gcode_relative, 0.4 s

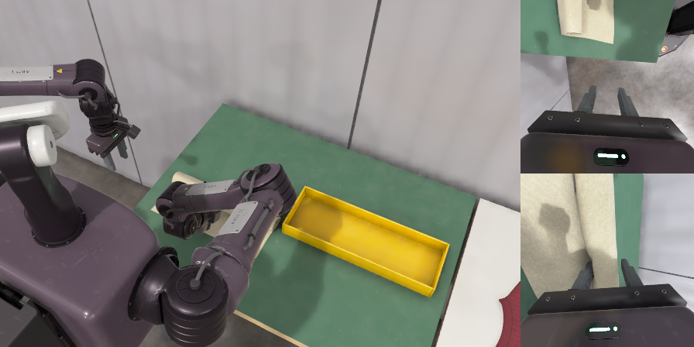R 509 27 38, 84 0 -54, 54 -1 84, 51. L 416 286 162, 1 0 -100, -100 0 -1, 40. Base. Camera -167 -465 1162, 56 30 -77, 48 -88 0

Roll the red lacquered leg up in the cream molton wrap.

T1 G91 G1 X-12.6 Y-0.2 Z0.0 A-0.1 B1.2 C0.2 S67.0
